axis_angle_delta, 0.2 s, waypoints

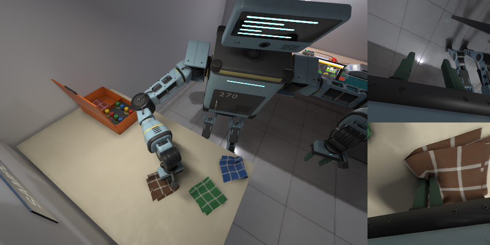R 509 -273 15, 0 -1 -100, 62 -78 1, 6. L 336 389 151, -6 2 -100, -18 -98 0, 54. Base. Camera 851 -185 831, -66 -8 -74, -19 98 6

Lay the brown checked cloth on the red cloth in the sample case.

right position: 0.1 -0.2 1.2; rotation: -0.03 1.00 -0.01 0.5; gripper: 0.7
left position: 0.0 0.0 0.0
base: 0.0 0.0 0.0
